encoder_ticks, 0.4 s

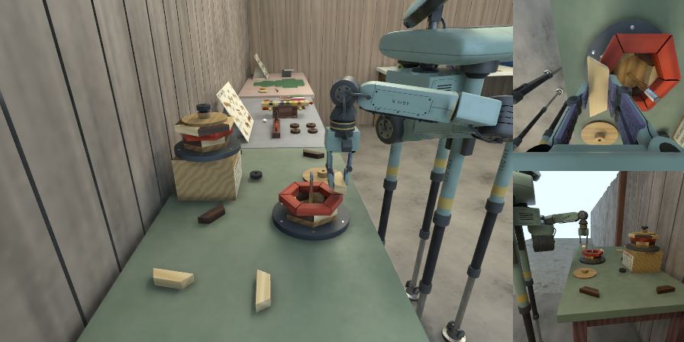R joints -95 106 68 127 64 97 -107, 535 155 129, 0 0 -100, 94 -35 0, 29. Torso joints 606. Base. Camera 965 868 531, -23 -88 -42, -96 27 -4
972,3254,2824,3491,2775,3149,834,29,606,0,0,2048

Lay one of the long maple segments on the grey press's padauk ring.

968,3250,2830,3496,2784,3143,831,21,606,0,0,2048
